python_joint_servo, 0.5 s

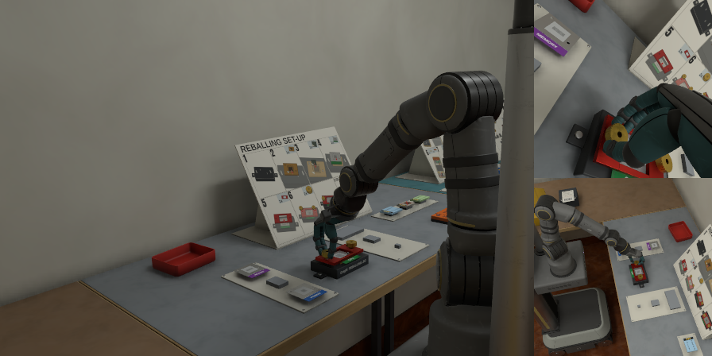R joints 57 2 40 128 -2 14 1, 451 -112 52, 0 0 -100, 96 -29 0, 17, tips 13 24 104, 19 54 105, 4 55 104. Torso joints 391. Base. Camera -260 732 487, 71 -67 -23, -69 -72 -5
arm.servo_j([1.001, 0.031, 0.694, 2.239, -0.039, 0.238, 0.010])
arm.gripper.move(0.017)
arm.move_thumb(0.013, 0.024, 0.104)
arm.move_index(0.019, 0.054, 0.105)
arm.move_middle(0.004, 0.055, 0.104)
torso.move(0.391)
base.move(0.000, 0.000, 0.000)

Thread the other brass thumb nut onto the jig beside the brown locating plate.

arm.servo_j([0.813, 0.050, 0.637, 2.219, -0.841, 0.428, 1.180])
arm.gripper.move(0.002)
arm.move_thumb(0.015, 0.041, 0.098)
arm.move_index(0.018, 0.044, 0.102)
arm.move_middle(0.003, 0.051, 0.103)
